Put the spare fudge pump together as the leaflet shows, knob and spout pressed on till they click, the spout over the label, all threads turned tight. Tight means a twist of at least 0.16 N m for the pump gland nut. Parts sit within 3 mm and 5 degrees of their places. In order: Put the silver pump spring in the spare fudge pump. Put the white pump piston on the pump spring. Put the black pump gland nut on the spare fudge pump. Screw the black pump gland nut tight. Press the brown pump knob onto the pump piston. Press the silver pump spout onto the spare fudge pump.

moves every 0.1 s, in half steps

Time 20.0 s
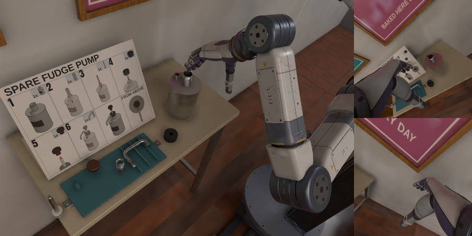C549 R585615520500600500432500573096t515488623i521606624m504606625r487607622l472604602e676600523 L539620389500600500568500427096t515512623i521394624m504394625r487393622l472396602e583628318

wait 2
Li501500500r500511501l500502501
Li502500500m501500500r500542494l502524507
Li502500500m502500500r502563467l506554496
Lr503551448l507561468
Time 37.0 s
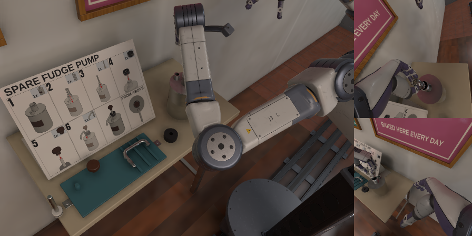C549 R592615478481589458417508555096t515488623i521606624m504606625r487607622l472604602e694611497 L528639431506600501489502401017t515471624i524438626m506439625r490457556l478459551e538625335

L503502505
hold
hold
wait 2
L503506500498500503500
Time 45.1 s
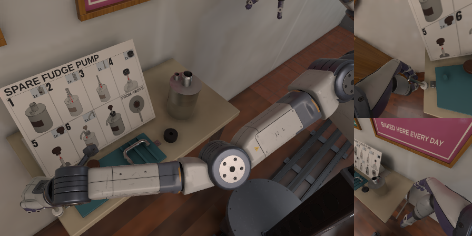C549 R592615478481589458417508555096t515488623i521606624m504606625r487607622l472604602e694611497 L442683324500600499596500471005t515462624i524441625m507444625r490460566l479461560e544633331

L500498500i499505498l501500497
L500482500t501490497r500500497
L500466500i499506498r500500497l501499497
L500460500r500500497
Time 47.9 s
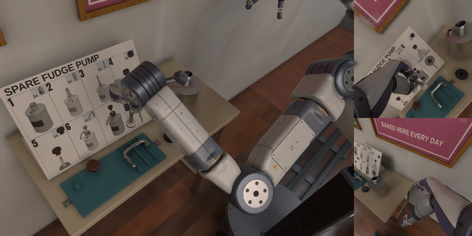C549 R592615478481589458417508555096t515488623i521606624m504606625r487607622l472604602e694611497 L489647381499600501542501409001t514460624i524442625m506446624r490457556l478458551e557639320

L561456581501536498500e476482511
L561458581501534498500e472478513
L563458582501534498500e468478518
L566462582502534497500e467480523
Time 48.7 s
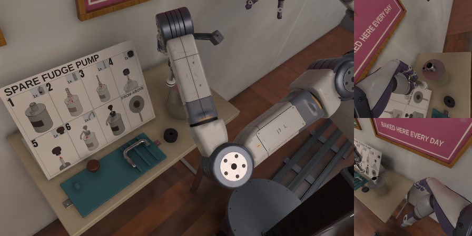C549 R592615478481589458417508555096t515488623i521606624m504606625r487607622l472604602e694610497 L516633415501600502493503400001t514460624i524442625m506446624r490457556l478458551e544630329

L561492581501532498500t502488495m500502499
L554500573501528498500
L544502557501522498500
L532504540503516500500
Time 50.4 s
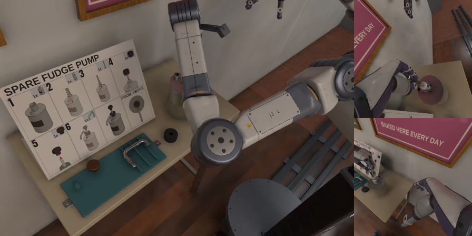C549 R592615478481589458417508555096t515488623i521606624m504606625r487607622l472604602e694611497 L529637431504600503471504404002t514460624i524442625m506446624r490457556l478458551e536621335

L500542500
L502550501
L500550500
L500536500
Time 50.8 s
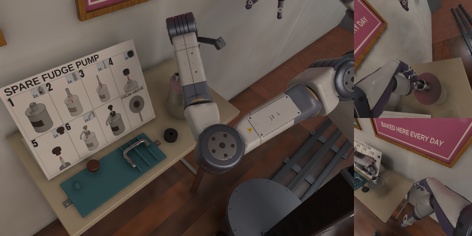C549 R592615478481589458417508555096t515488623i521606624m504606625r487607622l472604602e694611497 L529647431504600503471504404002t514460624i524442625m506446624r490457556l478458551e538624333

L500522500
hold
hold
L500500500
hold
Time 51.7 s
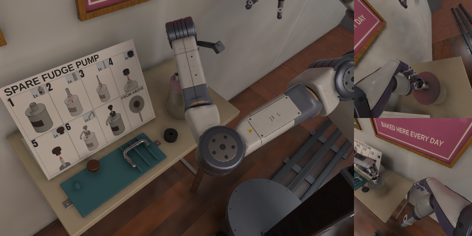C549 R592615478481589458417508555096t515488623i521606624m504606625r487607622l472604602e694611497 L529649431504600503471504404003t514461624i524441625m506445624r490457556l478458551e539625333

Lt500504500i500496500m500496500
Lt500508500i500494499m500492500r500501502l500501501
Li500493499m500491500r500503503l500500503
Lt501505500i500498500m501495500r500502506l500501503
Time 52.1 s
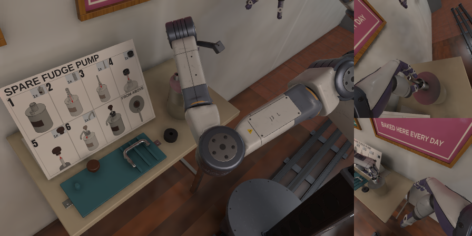C549 R592615478481589458417508555096t515488623i521606624m504606625r487607622l472604602e694611497 L529649431504600503471504404014t514467624i524436625m506440625r490458557l478459552e539625333

Li500501500r500501504l501503504
L500484500i500503501m500500501l501502505
L500456500m500500501r500500502
L499432492500494500500t500514500i500488500m500487500r500500502
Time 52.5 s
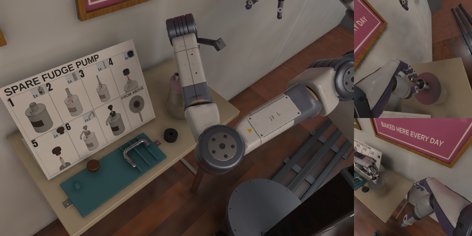C549 R592615478481589458417508555096t515488623i521606624m504606625r487607622l472604602e694611497 L529645431504600503471504405019t515470624i524436626m506436625r490459562l479461558e538624334

L494420475500486500500t500523500i500479500m500480500r500500502l500500502e498492499
L489438453500476500500i500480500m500480500r500500502e514510485
L485478432497468500500r500500502
L481522424497464500500t500504500r500500502
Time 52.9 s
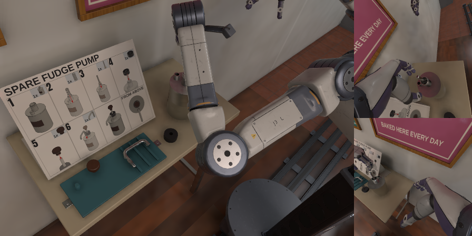C549 R592615478481588458417508555096t515488623i521606624m504606625r487607622l472604602e694611497 L527633423503600504486504401062t515491624i524415626m506415625r490460565l478461560e541627331

L481554430497462500500
L486574440497462500500
L488582450499464502500
L490586454499464502500e576540458
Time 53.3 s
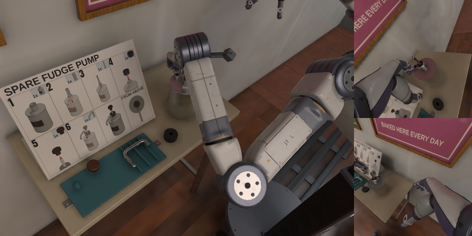C549 R592615478481589458417508555096t515488623i521606624m504606625r487607622l472604602e694611497 L523647410502600503513503401064t515493624i524414626m506414625r490460566l478461560e556639321

L491588460497462500500
L493592464496462502500
L493592469497464500500
L494592475499464502500
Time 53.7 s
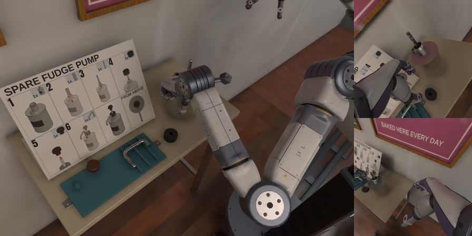C549 R592615478481589458417508555096t515488623i521606624m504606625r487607622l472604602e694611497 L521665402501600502539501408064t515493624i524414626m506414625r490460566l478461560e570646314

L494596478499462502500
L496590482499464502500
L497580488497470500500
L498564493497476500500
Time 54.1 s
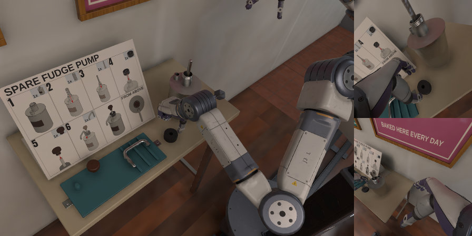C549 R592615478481589458417508555096t515488623i521606624m504606625r487607622l472604602e694611497 L520684398501600501560500420064t515493624i524414626m506414625r490460566l478461560e582654314

L500546497499482502500
L501530498500488500500
L500516500500494500500
L498510499
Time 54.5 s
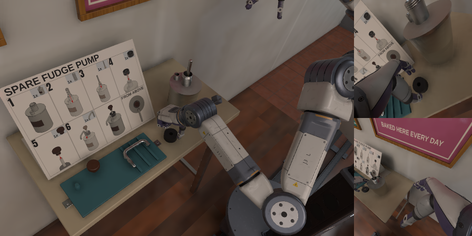C549 R592615478481589458417508555096t515488623i521606624m504606625r487607622l472604602e694611497 L520691398500600500568500426064t515493624i524414626m506414625r490460566l478461560e586657316

L498504499500498500500
hold
hold
hold
hold
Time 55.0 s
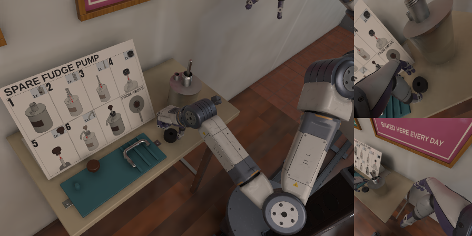C549 R592615478481589458417508555096t515488623i521606624m504606625r487607622l472604602e694611497 L520692398500600501568500427064t515493624i524414626m506414625r490460566l478461560e586658316

L502510501499500502500
L502522501
L500530500
L500532500
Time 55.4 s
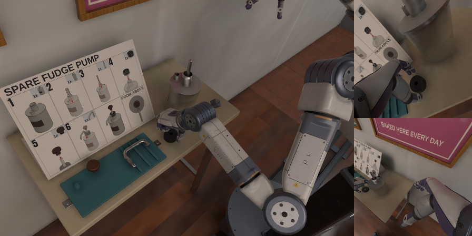C549 R592615478481589458417508555096t515488623i521606624m504606625r487607622l472604602e694611497 L520696398500600500568500427064t515493624i524414626m506414625r490460566l478461560e587659316

L500524500
L500514500
L500506500
hold
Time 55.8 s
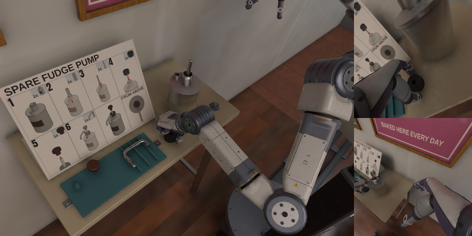C549 R592615478481589458417508555096t515488623i521606624m504606625r487607622l472604602e694611497 L520699398500600500568500427064t515493624i524414626m506414625r490460566l478461560e588659317

hold
Lt500494500i500504500m500505500
hold
Lt500494500i500504500m500505500
Lt500495500i500505500m500505500
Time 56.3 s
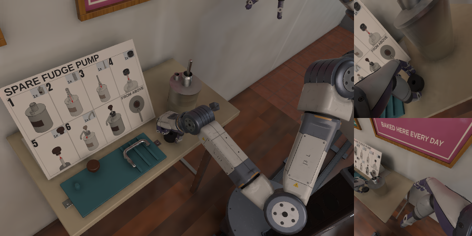C549 R592615478481589458417508555096t515488623i521606624m504606625r487607622l472604602e694611497 L520699398500600500568500427054t515487624i524418626m506418625r490460566l478461560e589659317

Li500505500m500505500
Lt500496500i500505500m500505500
Lt500496500i500505500m500505500
Lt500501500i500506500m500505500
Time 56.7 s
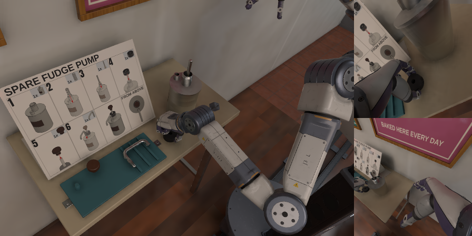C549 R592615478481589458417508555096t515488623i521606624m504606625r487607622l472604602e694611497 L520699398500600500568500427046t515484624i524423626m506424626r490460566l478461560e589659317

Lt500498500i500502500m500501500
Lt501490499i499503499m500503499r500500498l501500498
Lt501481497i499505499m500505498r500500497
Lt501481497i499507499m500507498l501500497
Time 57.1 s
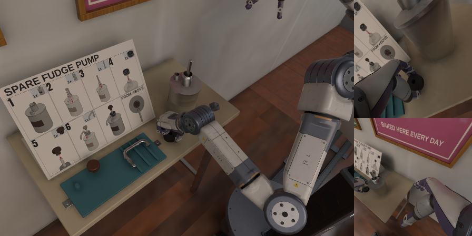C549 R592615478481589458417508555096t515488623i521606624m504606625r487607622l472604602e694611497 L520699398500600500568500427043t515483624i524424626m506425625r490460564l479461558e589659317

L500496500i499510498m500509497r500500497l501500497
L500482500t501483497i499511498m500510497r500500497
L500468500r500500497l501500498
L500462500m500509498r500500497l500500498
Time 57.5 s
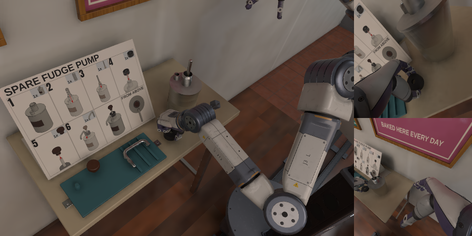C549 R592615478481589458417508555096t515488623i521606624m504606625r487607622l472604602e694611497 L520696398500600500568500427042t515482624i524425625m506425625r490460561l479461555e588659316

L500464500
L500474500r500499497l500500498
L500486500
hold
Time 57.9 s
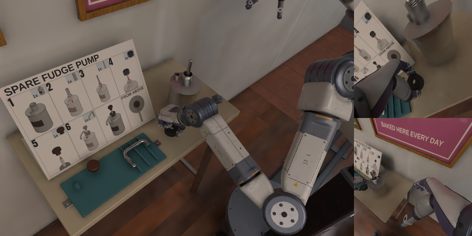C549 R592615478481589458417508555096t515488623i521606624m504606625r487607622l472604602e694611497 L520690398500600500568500427042t515482624i524425625m506425625r490459558l479461553e586657316

Lr499499499l500499499
hold
hold
Lr500499499l500499499e507518513
Le525550543
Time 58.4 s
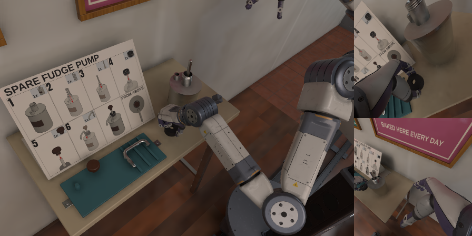C549 R592615478481589458417508555096t515488623i521606624m504606625r487607622l472604602e694611497 L520690398500600500568500427042t515482624i524425625m506425625r490458557l478460552e586658317

Le539576571
Le541580588
Le536574594
Le531564600
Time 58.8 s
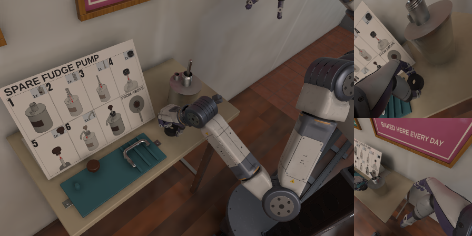C549 R592615478481589458417508555096t515488623i521606624m504606625r487607622l472604602e694611497 L520690398500600500568500427042t515482624i524425625m506425625r490458556l478459551e595674333

Le526556607
Le521546610
Le515538611
Le510530614
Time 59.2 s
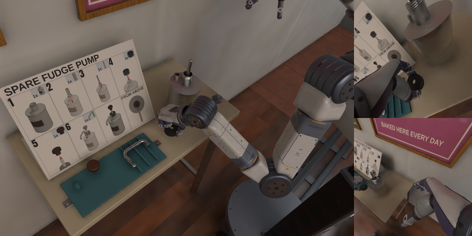C549 R592615478481589458417508555096t515488623i521606624m504606625r487607622l472604602e694611497 L520690398500600500568501427042t515482624i524425625m506425625r490458556l478459551e600684355

Le507520615
Le503510616
Le497502614
Le492496613
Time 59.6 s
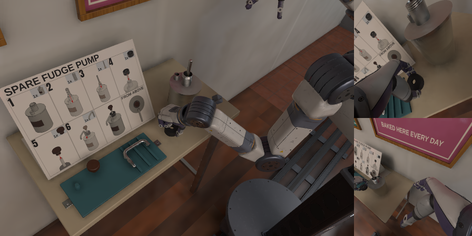C549 R592615478481589458417508555096t515488623i521606624m504606625r487607622l472604602e694610497 L520690398500600501568501427042t515482624i524425625m506425625r490458556l478459551e602687379

Le488488610
Le485480607
Le481472602
Le479466598
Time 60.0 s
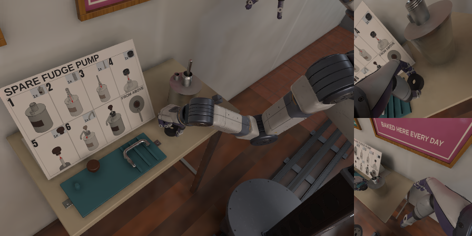C549 R592615478481589458417508555096t515488623i521606624m504606625r487607622l472604602e694611497 L520690398500600501568501427042t515482624i524425625m506425625r490458556l478459551e599683401

Le474460594
Le471452592
Le469448585
Le467442581
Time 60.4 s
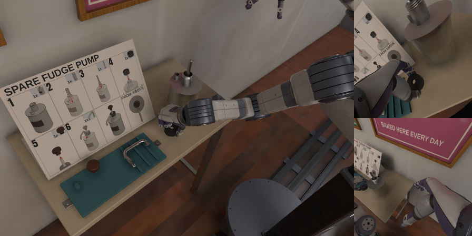C549 R592615478481589458417508555096t515488623i521606624m504606625r487607622l472604602e694610497 L520690398500600500568501427042t515482624i524425625m506425625r490458556l478459551e594674420

Le464436576
Le461432569
Le458428564
L498490496497498500500e458430551
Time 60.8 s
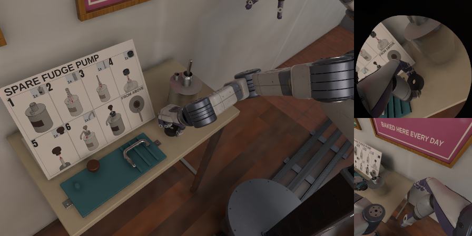C549 R592615478481589458417508555096t515488623i521606624m504606625r487607622l472604602e694611497 L520690398500600500568501427042t515482624i524425625m506425625r490458556l478459551e586660435

L493468479498488499500e455446528
L490440461498478499500e442446516
L487418449500470500500e430442509
L485402445500464500500e430448499
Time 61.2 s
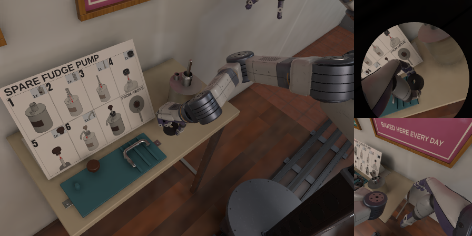C549 R592615478481589458417508555096t515488623i521606624m504606625r487607622l472604602e694611497 L518679391500600500578500437042t515482624i524425625m506425625r490458556l478459551e575648440

L488394450500462497500e437454493
L491388463500462497500
L495384481500460500500
L500386500500462500500
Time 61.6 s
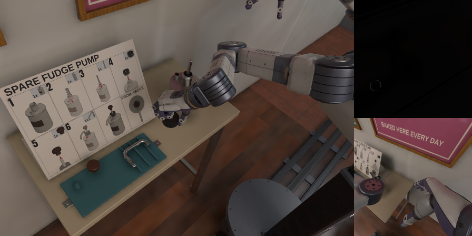C549 R592615478481589458417508555096t515488623i521606624m504606625r487607622l472604602e694611497 L516660383501600500590499457042t515482624i524425625m506425625r490458556l478459551e564638439

L507392526501462498500
L513398551501462498500
L519414576500462500500
L524428590500462500500e589494552
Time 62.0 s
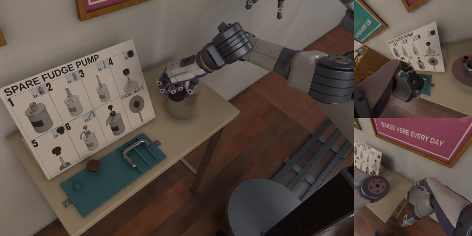C549 R592615478481589458417508555096t515488623i521606624m504606625r487607622l472604602e694611497 L519636392501600501599499488042t515482624i524425625m506425625r490458556l478459551e570630447

L528446601500462500500e587536525
L527462608501462498500e571570500
L528482611501462498500e557584479
L526498609501462498500e543580471
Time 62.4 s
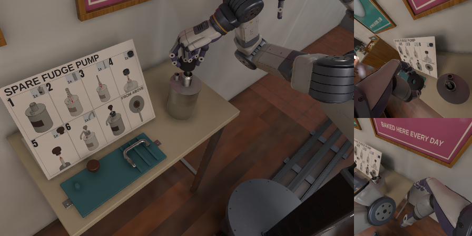C549 R592615478481589458417508555096t515488623i521606624m504606625r487607622l472604602e694610497 L525627414500600501599500515042t515482624i524425625m506425625r490458556l478459551e586641449

L526516597501468498500e539566472
L521530577501472498500e539548480
L512534550501480498500e531534483
L506532528501486498500e521526486
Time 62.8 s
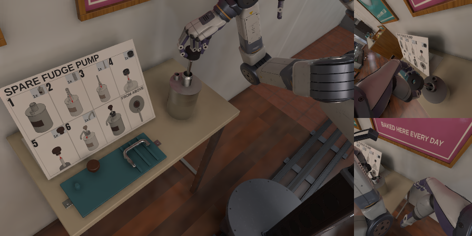C549 R592615478481589458417508555096t515488623i521606624m504606625r487607622l472604602e694611497 L530631430500600501594500535042t515482624i524425625m506425625r490458556l478459551e594652444

L503522512503492500500e511516489
L501512506e505510494
L499506502
L500504500501500498500
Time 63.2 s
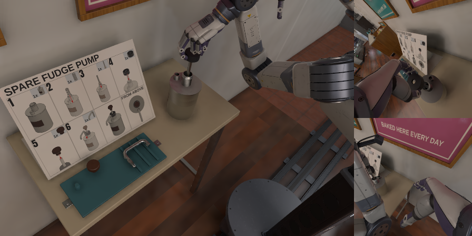C549 R592615478481589458417508555096t515488623i521606624m504606625r487607622l472604602e694611497 L530635432500600502592499539042t515482624i524425625m506425625r490458556l478459551e595655442

hold
hold
hold
L498510499
L500520497497500500500e505518484
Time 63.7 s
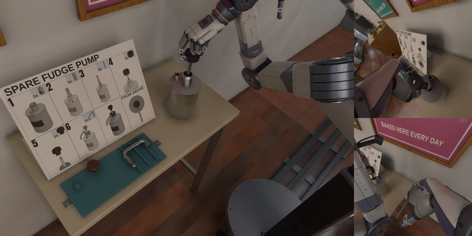C549 R592615478481589458417508555096t515488623i521606624m504606625r487607622l472604602e694611497 L530635432501600503592498539042t515482624i524425625m506425625r490458556l478459551e596655442

L501526498e504524478
L501524498e503522480
L500520500e504518485
L500516500e503514487
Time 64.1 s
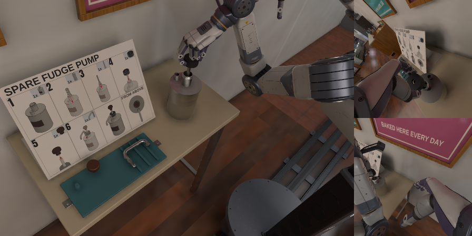C549 R592615478481589458417508555096t515488623i521606624m504606625r487607622l472604602e694611497 L530640431501600501592499539042t515482624i524425625m506425625r490458556l478459551e597660438

L500512500
hold
L500502500
hold
hold
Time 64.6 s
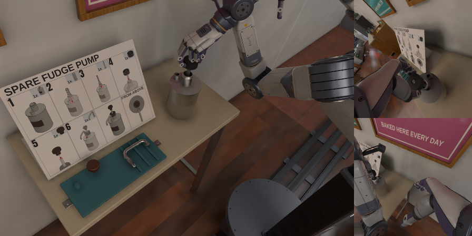C549 R592615478481589458417508555096t515488623i521606624m504606625r487607622l472604602e694611497 L530642431501600501592499539042t515482624i524425625m506425625r490458556l478459551e597661437

L500516500e500516484
L500534500497500500500e505530468
L498546499e509540456
L500546500499500502500e509538456
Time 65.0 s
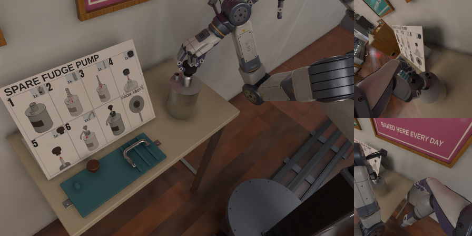C549 R592615478481589458417508555096t515488623i521606624m504606625r487607622l472604602e694610497 L530648431501600500592500539042t515482624i524425625m506425625r490458556l478459551e598666431

L500536500e507530465
L500520500e503518477
L500512500e501510486
L500508500500508500500e500510487
